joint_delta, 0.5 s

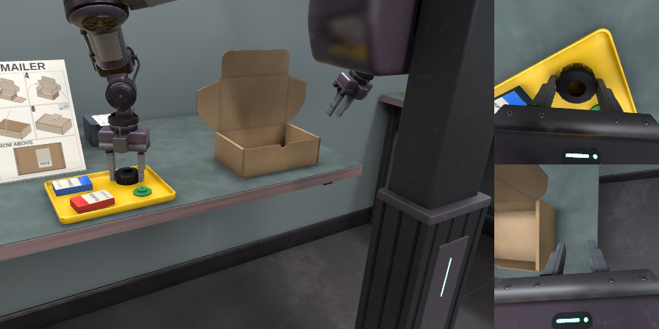R joints 61 80 -90 128 -40 -26 118, 413 -234 133, 41 22 -89, 11 -98 -19, 34. L joints 62 61 -91 81 -62 -9 78, 453 386 19, 0 0 -100, -50 -87 0, 58. Torso joints 794. Base. Camera -514 631 447, 79 -48 -37, -50 -86 4

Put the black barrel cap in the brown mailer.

R500501500501500500500500 L535526506548455502526490 B500500500
